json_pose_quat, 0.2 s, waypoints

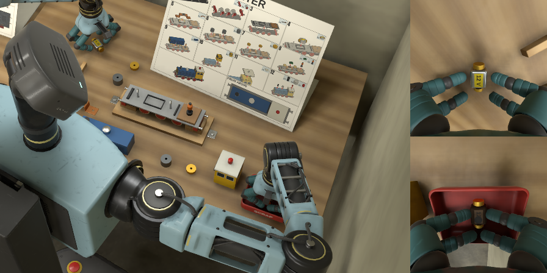R 367 -357 4, 0 0 -100, 17 -98 0, 19, tips 19 -17 109, 19 18 109, -19 10 106, -19 -11 106. L 547 284 -1, 0 1 -100, -92 39 0, 34, tips 19 25 109, 19 -25 109, -19 -25 110, -19 25 109. Base. Camera -388 -540 1459, 48 24 -84, 52 -85 6
{"right": {"position": [0.367, -0.357, 0.004], "rotation": [0.000, -0.996, -0.087, 0.000], "gripper": 0.019, "thumb": [0.019, -0.017, 0.109], "index": [0.019, 0.018, 0.109], "middle": [-0.019, 0.010, 0.106], "ring": [-0.019, -0.011, 0.106]}, "left": {"position": [0.547, 0.284, -0.001], "rotation": [0.001, -0.551, 0.834, 0.002], "gripper": 0.034, "thumb": [0.019, 0.025, 0.109], "index": [0.019, -0.025, 0.109], "middle": [-0.019, -0.025, 0.110], "ring": [-0.019, 0.025, 0.109]}, "base": [0.000, 0.000, 0.000]}

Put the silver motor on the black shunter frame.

{"right": {"position": [0.368, -0.357, 0.003], "rotation": [0.000, -0.996, -0.090, -0.003], "gripper": 0.026, "thumb": [0.019, -0.022, 0.109], "index": [0.019, 0.022, 0.109], "middle": [-0.019, 0.015, 0.106], "ring": [-0.019, -0.015, 0.106]}, "left": {"position": [0.547, 0.283, -0.001], "rotation": [0.001, -0.551, 0.835, -0.001], "gripper": 0.006, "thumb": [0.019, 0.016, 0.109], "index": [0.019, -0.016, 0.110], "middle": [-0.019, -0.015, 0.110], "ring": [-0.019, 0.016, 0.109]}, "base": [0.000, -0.001, -0.001]}
